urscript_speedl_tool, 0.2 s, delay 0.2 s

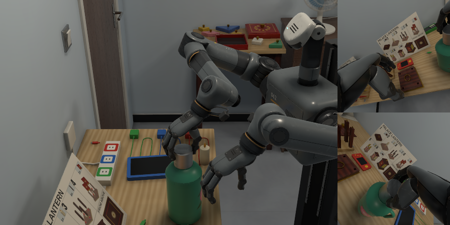R 17 783 1085, -1 100 -1, -96 -1 -28, 51, tips 15 15 123, 27 83 124, 6 82 124, -15 75 121. L 118 731 852, 1 100 0, 97 -1 23, 70, tips 17 -4 123, 28 -90 125, 6 -90 125, -16 -90 121. Camera 1818, -2 51 86, 100 4 0

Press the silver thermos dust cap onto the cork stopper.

speedl(in_tool([-0.001, 0.000, 0.000, 0.00, 0.00, 0.00]), a=5) # right
rq_move(159) # right
set_thumb([0.000, 0.000, 0.000]) # right
set_index([0.000, 0.000, 0.000]) # right
set_middle([0.000, 0.000, 0.000]) # right
set_ring([0.000, 0.000, 0.000]) # right
speedl(in_tool([0.001, -0.001, 0.000, 0.00, 0.00, 0.00]), a=5) # left
rq_move(68) # left
set_thumb([0.000, 0.000, 0.000]) # left
set_index([0.000, 0.000, 0.000]) # left
set_middle([0.000, 0.000, 0.000]) # left
set_ring([0.000, 0.000, 0.000]) # left
